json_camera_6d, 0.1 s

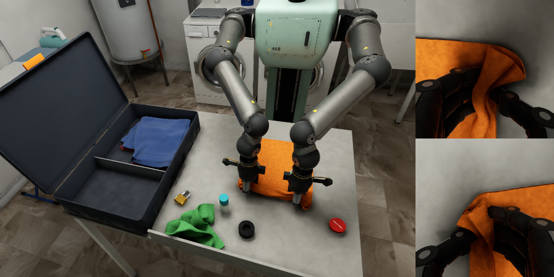R 156 178 991, 12 67 74, 30 -73 61, 10, tips 0 -13 141, 23 12 144, 0 14 144, -23 12 144. L 318 208 935, 13 66 74, -31 73 -60, 10, tips 0 14 141, 23 -11 144, 0 -14 145, -23 -12 144. Base. Camera 853, -10 -71 -70
{"right": {"position": [0.156, 0.178, 0.991], "rotation": [-0.946, -0.152, 0.288, 0.304, -0.731, 0.612], "gripper": 0.010, "thumb": [0.000, -0.013, 0.141], "index": [0.023, 0.012, 0.144], "middle": [0.000, 0.014, 0.144], "ring": [-0.023, 0.012, 0.144]}, "left": {"position": [0.318, 0.208, 0.935], "rotation": [0.941, 0.154, -0.301, -0.313, 0.734, -0.602], "gripper": 0.010, "thumb": [0.000, 0.014, 0.141], "index": [0.023, -0.011, 0.144], "middle": [0.000, -0.014, 0.145], "ring": [-0.023, -0.012, 0.144]}, "base": [0.000, 0.000, 0.000]}

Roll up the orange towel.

{"right": {"position": [0.157, 0.176, 0.994], "rotation": [-0.946, -0.153, 0.287, 0.304, -0.730, 0.612], "gripper": 0.000, "thumb": [0.000, -0.009, 0.140], "index": [0.023, 0.009, 0.144], "middle": [0.000, 0.009, 0.144], "ring": [-0.023, 0.009, 0.144]}, "left": {"position": [0.319, 0.206, 0.937], "rotation": [0.941, 0.154, -0.300, -0.312, 0.735, -0.602], "gripper": 0.000, "thumb": [0.000, 0.013, 0.142], "index": [0.023, -0.010, 0.145], "middle": [0.000, -0.010, 0.145], "ring": [-0.023, -0.011, 0.145]}, "base": [0.000, 0.000, 0.000]}
